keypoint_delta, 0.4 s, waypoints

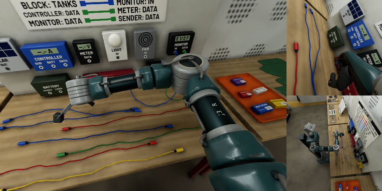R -259 423 389, 10 92 38, -82 -14 56, 14, tips 17 26 106, 17 67 107, 6 43 74, -10 40 66, -21 39 60. Base. Head -12 45. Camera 522, 0 71 71, 100 0 0

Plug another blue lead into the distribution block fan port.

R485514517427517435454509467t500499501i499500500m500500500r500500500l500500500 B500500500
